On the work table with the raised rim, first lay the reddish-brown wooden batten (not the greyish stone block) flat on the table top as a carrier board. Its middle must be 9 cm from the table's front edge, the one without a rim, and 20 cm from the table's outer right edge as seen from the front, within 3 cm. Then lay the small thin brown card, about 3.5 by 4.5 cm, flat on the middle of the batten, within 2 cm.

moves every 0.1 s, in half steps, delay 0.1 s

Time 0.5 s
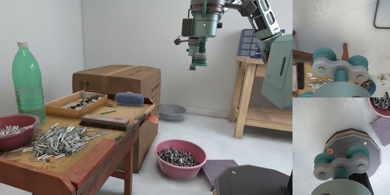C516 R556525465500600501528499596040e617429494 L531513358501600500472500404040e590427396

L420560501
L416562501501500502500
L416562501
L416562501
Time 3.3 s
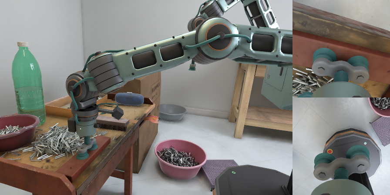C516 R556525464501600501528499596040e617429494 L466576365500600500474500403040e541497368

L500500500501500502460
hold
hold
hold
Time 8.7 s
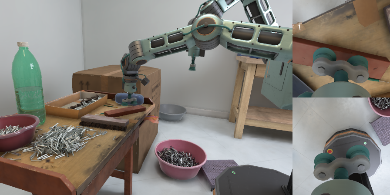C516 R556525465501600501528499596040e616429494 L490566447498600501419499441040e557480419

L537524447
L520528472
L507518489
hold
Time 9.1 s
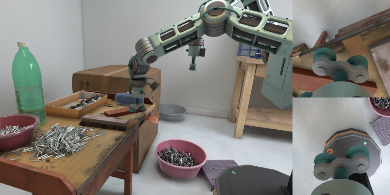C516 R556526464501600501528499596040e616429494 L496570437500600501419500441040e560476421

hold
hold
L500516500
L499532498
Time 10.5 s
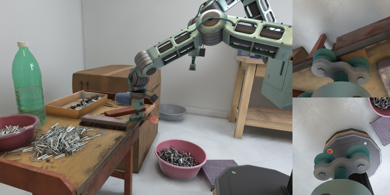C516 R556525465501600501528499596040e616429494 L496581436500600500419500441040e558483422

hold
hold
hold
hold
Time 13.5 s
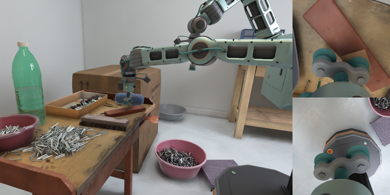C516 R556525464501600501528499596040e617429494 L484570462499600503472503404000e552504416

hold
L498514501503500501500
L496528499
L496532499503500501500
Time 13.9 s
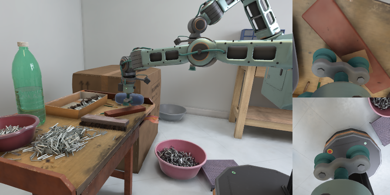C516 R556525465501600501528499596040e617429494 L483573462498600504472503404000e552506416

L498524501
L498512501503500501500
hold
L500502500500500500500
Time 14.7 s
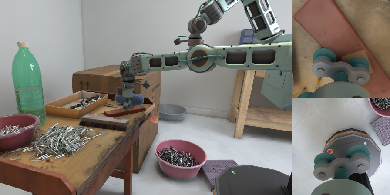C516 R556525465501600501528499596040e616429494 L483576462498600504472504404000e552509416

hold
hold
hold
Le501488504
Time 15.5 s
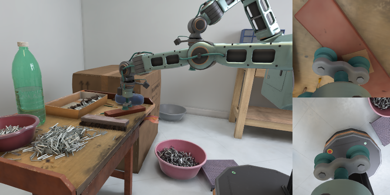C516 R556526465501600501528499596040e617429494 L483576462498600505472504404040e553506418

L500496500e506500511
L501480497e503480508
L507458496e501446502
L520436485e503392489
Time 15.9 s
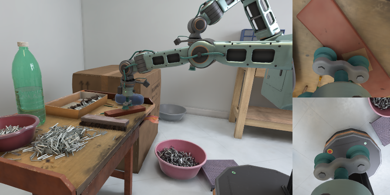C516 R556525465501600501528499596040e617429494 L483572462498600505472504404040e553501419

L539432472497500499500e509362476
L560444459e516356465
L576464449495500497500e523372461
L582474447495500497500
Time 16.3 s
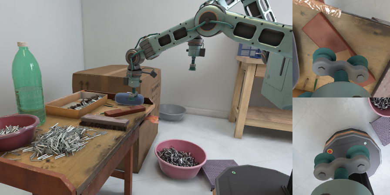C516 R556525464501600501528499596040e616429494 L495561454498600503472502404040e557472412

L576480449495500497500
L562484458
L543490471497500497500
L522496484
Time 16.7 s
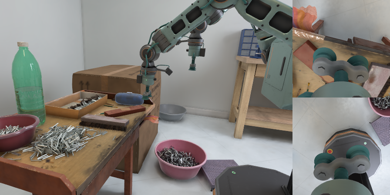C516 R556525464501600501528499596040e616429494 L508557445499600500472500404040e561457406

hold
hold
hold
hold
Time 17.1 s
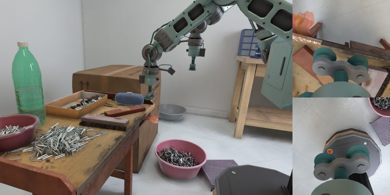C516 R556525464501600501528499596040e616429494 L509557444500600500472500404040e562457405

hold
hold
hold
hold
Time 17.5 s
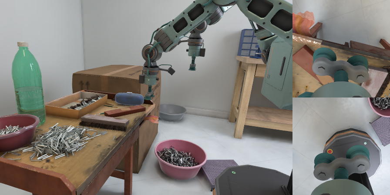C516 R556525464501600501528499596040e616429494 L509557444500600500472500404040e562457405

hold
hold
hold
hold
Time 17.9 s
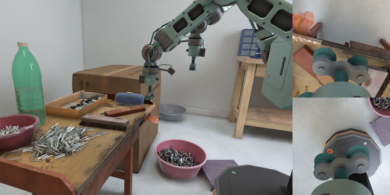C516 R556525464501600501528499596040e616429494 L509557444500600500472500404040e562457405

done
